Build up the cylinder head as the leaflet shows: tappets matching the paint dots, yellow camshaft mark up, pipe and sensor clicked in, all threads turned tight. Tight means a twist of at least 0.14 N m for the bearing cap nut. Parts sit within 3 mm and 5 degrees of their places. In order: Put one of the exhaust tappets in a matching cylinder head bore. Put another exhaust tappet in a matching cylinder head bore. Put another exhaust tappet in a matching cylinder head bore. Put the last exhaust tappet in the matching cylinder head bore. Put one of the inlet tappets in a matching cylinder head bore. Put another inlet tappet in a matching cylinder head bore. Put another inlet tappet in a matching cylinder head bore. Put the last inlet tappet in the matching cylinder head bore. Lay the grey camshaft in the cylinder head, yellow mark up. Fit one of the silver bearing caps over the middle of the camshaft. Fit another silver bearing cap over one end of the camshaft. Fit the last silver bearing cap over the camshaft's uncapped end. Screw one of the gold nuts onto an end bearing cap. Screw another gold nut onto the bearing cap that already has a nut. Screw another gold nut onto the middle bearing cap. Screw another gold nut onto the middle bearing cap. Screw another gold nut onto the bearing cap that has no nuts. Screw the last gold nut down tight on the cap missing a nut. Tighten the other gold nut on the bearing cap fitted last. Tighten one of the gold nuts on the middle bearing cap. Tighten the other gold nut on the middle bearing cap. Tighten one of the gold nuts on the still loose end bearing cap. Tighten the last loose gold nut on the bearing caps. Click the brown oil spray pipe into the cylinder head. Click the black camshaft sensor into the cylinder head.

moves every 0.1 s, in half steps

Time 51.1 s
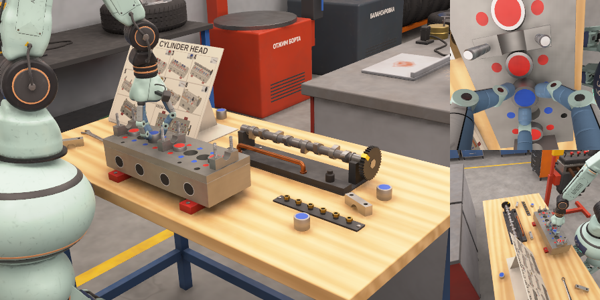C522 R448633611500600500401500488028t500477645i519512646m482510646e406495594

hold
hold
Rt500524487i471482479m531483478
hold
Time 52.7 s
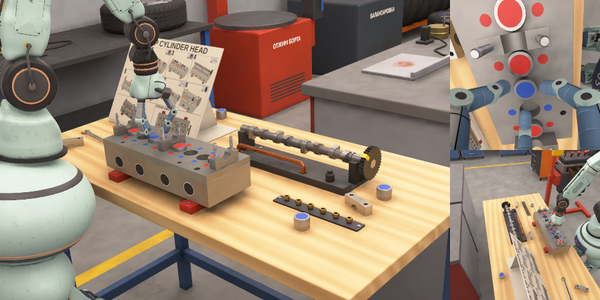C522 R448629611500600500401501488043t500470647i525515646m474515646e403494592

R530420517499502503500i501500500
R559444538
R586480556500504500500
R598506564500504500500
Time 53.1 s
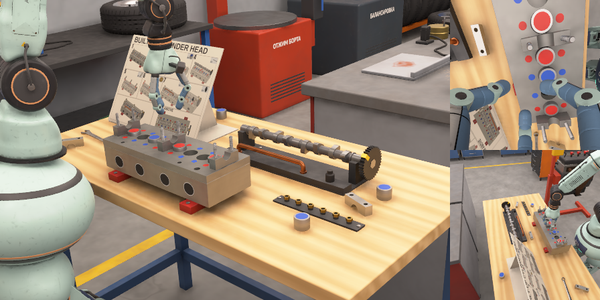C522 R460617619500600500400500490044t500470647i526515646m474515646e403494592

R598516564500504500500
R595520563500504500500
R597520567502504499500
R595520568
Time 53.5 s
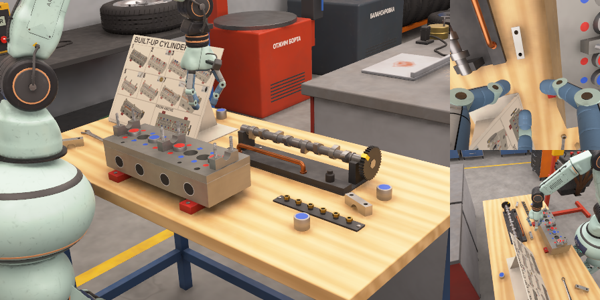C522 R481621633499600499400499493044t500470647i526515646m474515646e422502603

R596522570501502497500
R592524571
R591524575
R586524579502498499500
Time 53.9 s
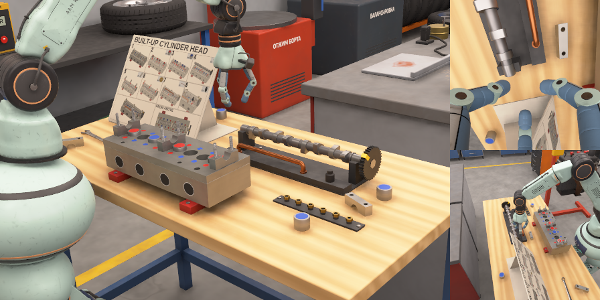C522 R502626649499600499400499494044t500470647i526515646m474515646e438516613

R581526581502494499500
R576530587501492497500
R568532592501488497500
R553534598501484497500
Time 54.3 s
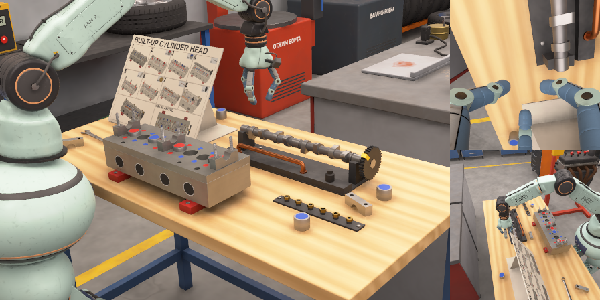C522 R518632667499600499401499488044t500470647i526515646m474515646e451536624

R536536606502482499500
R506536609502480499500
R474536605502478499500
R443532595503478497500
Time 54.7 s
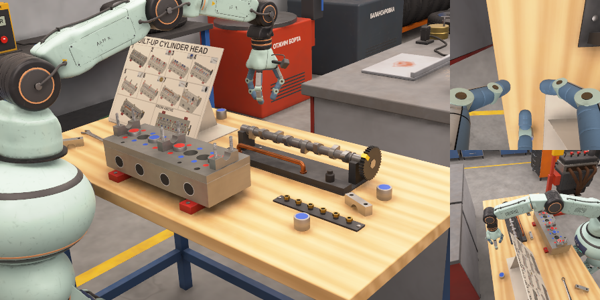C522 R520639690499600499404499473044t500470647i526515646m474515646e455561636

R424530583501480497500
R415524576502482499500
R412524573503484501500
R413518566500488500500
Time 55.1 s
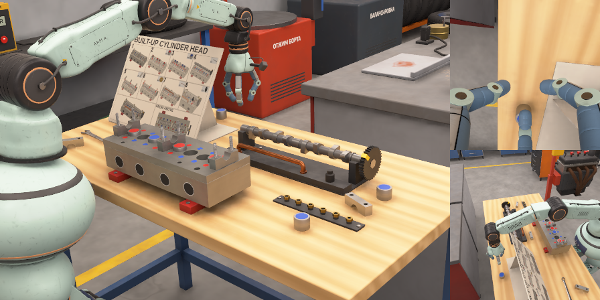C522 R502645707500600500408500460044t500470647i526515646m474515646e446560645

R419516557500492500500
R439510542502494499500
R459506528
R481502513501498502500
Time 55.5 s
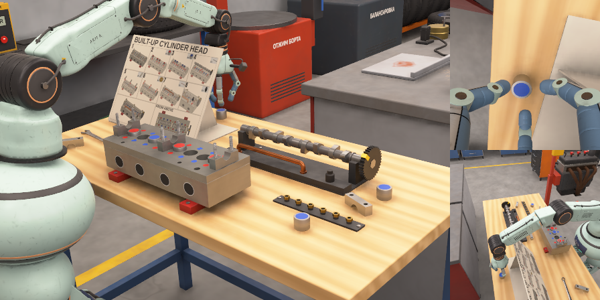C522 R488647717501600500410500456044t500470647i526515646m474515646e439558650

hold
hold
hold
R500520506
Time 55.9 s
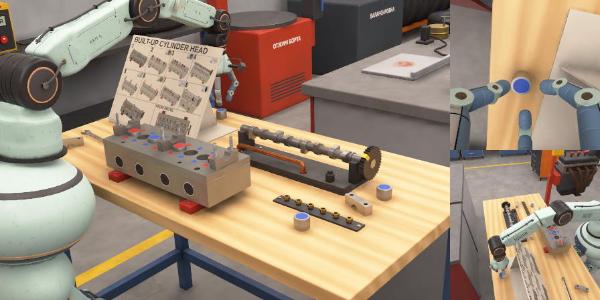C522 R488648718500600500411500455044t500470647i526515646m474515646e439559650

R500538511
R501544508
R502536506
R501522502
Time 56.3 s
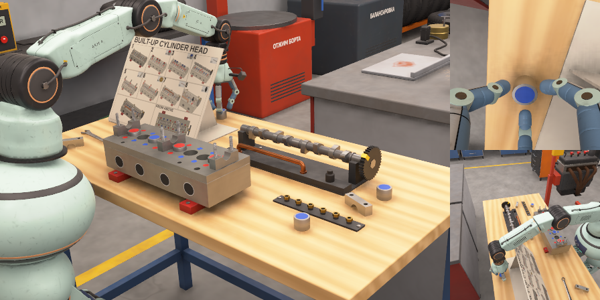C522 R488656719499600500411499455044t500470647i526515646m474515646e440566652

hold
hold
hold
Rt500505500i496498500m504498500
hold
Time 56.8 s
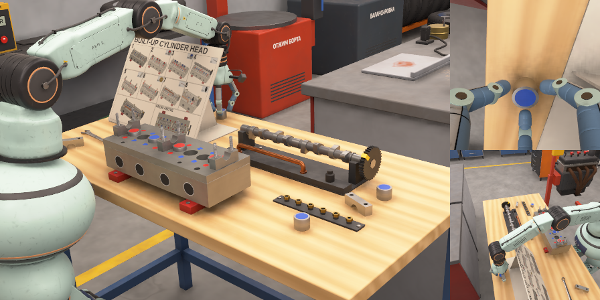C522 R488657719500600500411500455042t500471647i525514646m475515646e440567652

Rt500505500m504498500
Rt500505500i496498500m504497500
Rt500505500m504497500
Rt500500499i501500500m504497500
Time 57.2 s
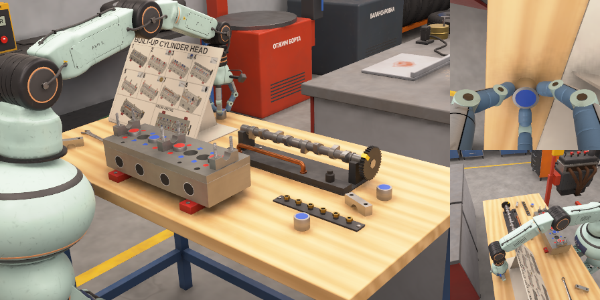C522 R488657719500600500411500455032t500477647i522513647m479512647e440567652

Rt500506498i494496498m506496498
Rt500516493i481489490m518490490
Rt500521490i475486486m523487486
Rt500519491i477487487
R502488499
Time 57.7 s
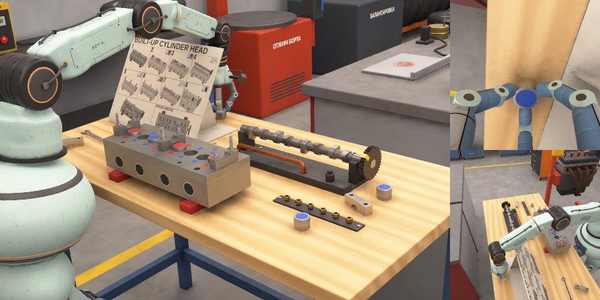C522 R488657719500600500411500455029t500479646i521512646m481512646e440567652

R503466497
R521452482499502498500
R549452459499506498500
R574458439500508500500t500521490i474485485m524485485
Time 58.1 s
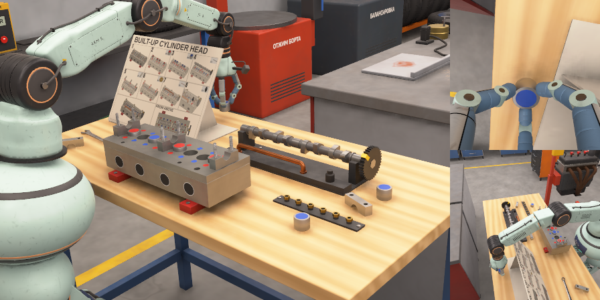C522 R493648715501600500410500457029t500479646i521512646m481512646e442561649

R585466431500512500500t500523488i472483482m527483482
R587470428500518500500t500525486i469482479m530482479
R588468425500524500500
R581466419500530500500
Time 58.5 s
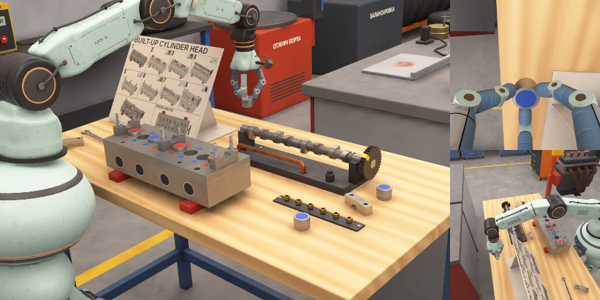C522 R512641699500600500405500470028t500479646i520512646m481511646e451559640

R573464414500534500500
R552458404500534500500
R524458396500534500500
R491456395500530500500
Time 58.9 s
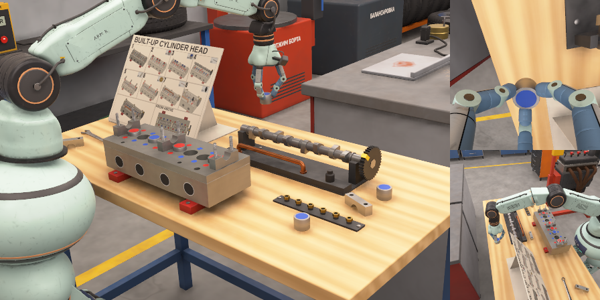C522 R524633678500600501400500495028t500479646i520512646m481511646e455547629

R468458395498526501500
R453462396497524499500
R445468396498522501500
R442474398498520501500
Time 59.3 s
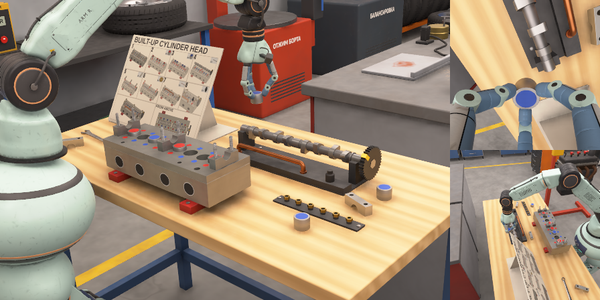C522 R514624655501600501401501514028t500479646i520512646m481511646e445523616

R440478399498520501500
R437480397499520503500
R436484400499520503500
R436488400498518501500
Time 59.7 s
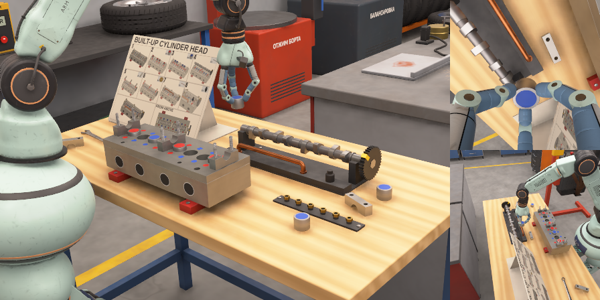C522 R501620633501600501404501529028t500479646i520512646m481511646e433508604

R436490400498518501500
R435492398499518503500
R436494400499518503500
R437494402498518501500
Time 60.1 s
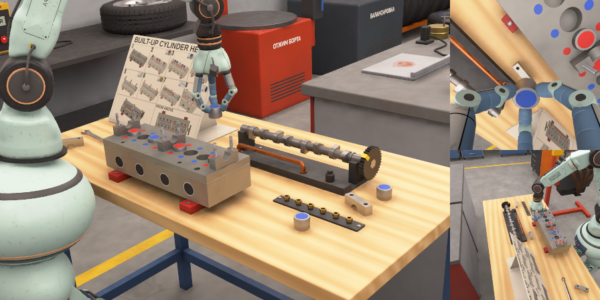C522 R487618610501600501409500543028t500479646i520512646m481511646e420499594

R437494402498518501500
R441506409499516503500
R452530422499514503500
R468546448498510501500
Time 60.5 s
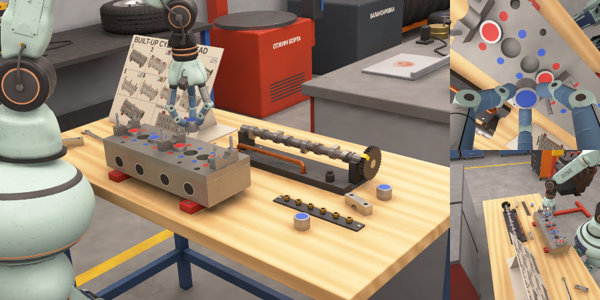C522 R474620591501600501416500554028t500479646i520512646m481511646e411496589

R487548475
R498534494
R500516500
R500504500498500501500
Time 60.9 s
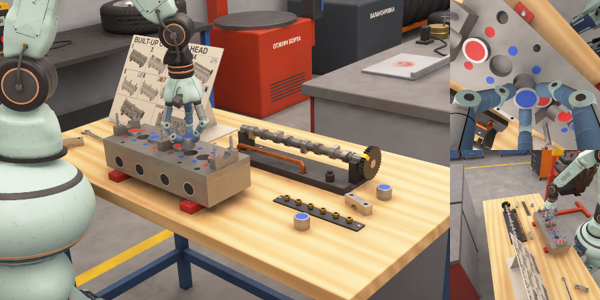C522 R472628587501600501417500555028t500479646i520512646m481511646e416497589

hold
Rt500524487m531482478
R503506501
R504516501
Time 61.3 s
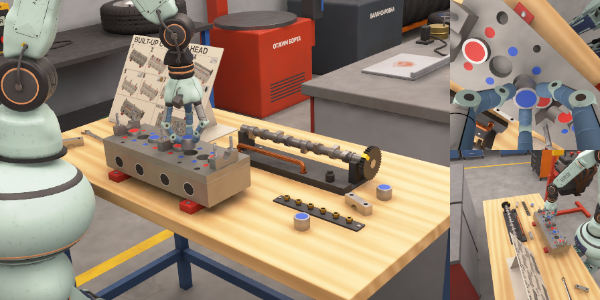C522 R472628587500600500417500555028t500479646i520512646m481511646e417497589

R506522500
R504520501
R501518502
R498516501
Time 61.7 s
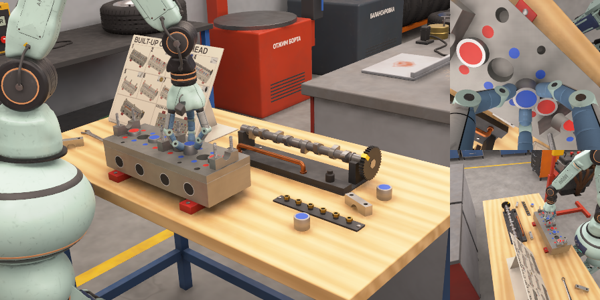C522 R473633588500600500417500555028t500480646i520512646m481512646e421499589

R499512498
hold
R500500500
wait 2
R500500500t500512495i483490492m517490491
